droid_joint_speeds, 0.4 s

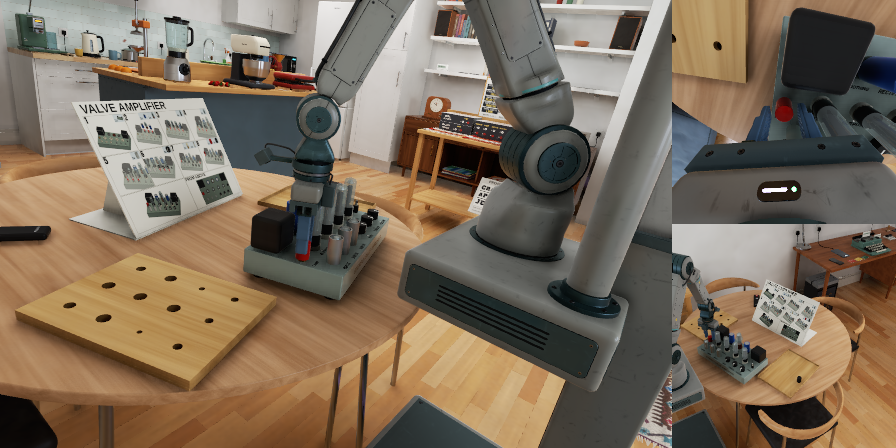R joints -39 27 3 128 -4 24 11, 352 254 827, 0 -1 -100, 56 -83 1, 38. Torso joints 484. Base. Camera -99 772 1128, 56 -75 -35, -77 -63 13

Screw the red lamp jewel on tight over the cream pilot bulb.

[0.48, 0.04, 0.56, 0.00, -0.61, 0.06, -1.60, 0.66, 0.000, 0.000, 0.000, 0.000]
